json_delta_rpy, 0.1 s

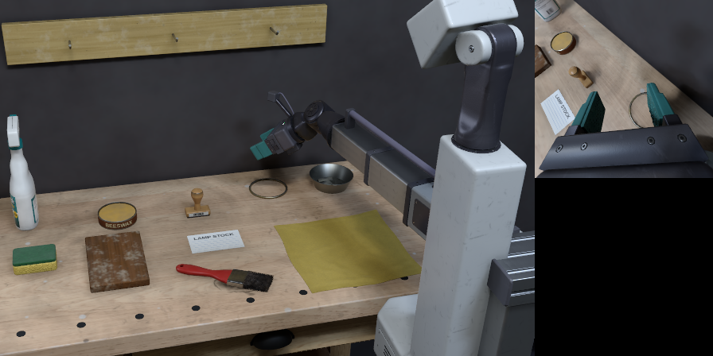R 802 261 153, 45 67 -58, 83 -56 0, 64. Base. Camera -934 716 1075, 84 -23 -49, -25 -97 2

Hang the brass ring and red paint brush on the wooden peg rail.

{"arm": {"position": {"x": 0.1, "y": 0.0, "z": -9.4}}}
